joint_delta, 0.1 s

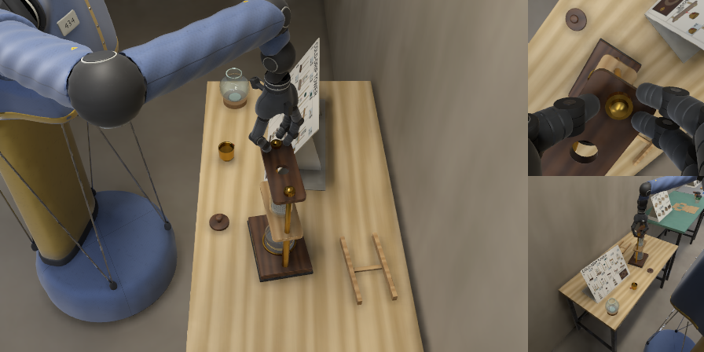R joints 114 35 -111 111 -77 16 111, 717 -162 357, -1 0 -100, 61 80 0, 32, tips 0 -27 176, 15 29 178, -15 27 178. Torso joints 733. Base. Camera 924 -1182 1421, -15 64 -75, 97 23 1

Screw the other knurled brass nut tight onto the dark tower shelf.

R500500500500500500500498t500500500i500497501m500500500 B500500500
